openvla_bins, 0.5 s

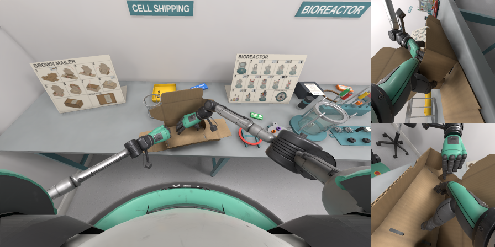R 17 43 729, -5 49 87, -98 16 -14, 96, tips 15 -11 122, 21 106 124, 4 106 126, -13 107 122, -28 104 102. L -109 50 699, 2 -19 98, -95 31 8, 0, tips 12 -40 123, 17 -52 126, 6 -45 63, -10 -43 56, -22 -42 51. Base. Head 0 54. Camera 640, 0 -57 -82

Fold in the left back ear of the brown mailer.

128 128 128 128 128 128 255 128 128 128 128 128 128 128 129 127 128 128 128 128 128 128 128 124 139 128 128 128 1 128 131 129 127 124 130 128 128 128 128 128 128 128 128 128 128 128 128 128 128
